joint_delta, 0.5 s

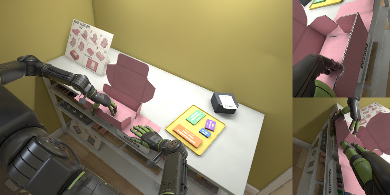R joints 26 73 -44 99 124 -54 -75, 391 -280 842, 3 26 -96, 28 92 26, 31, tips 56 104 74, 27 145 95, 4 153 102, -18 145 98, -40 123 85. L joints 67 34 -86 111 50 -61 36, 427 22 842, -6 5 -100, -70 71 8, 96, tips 15 8 123, 21 -104 125, 4 -108 125, -13 -107 122, -28 -104 102. Torso joints 409. Base. Camera 6 -512 1565, 63 40 -67, 58 -81 7

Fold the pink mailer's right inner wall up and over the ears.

R215530659450854556137499t499500500i500498502m500500500r500500500l500500500 L501490492481524490487500t501500500i500498499m502502502r500501500l500500500 B500500500
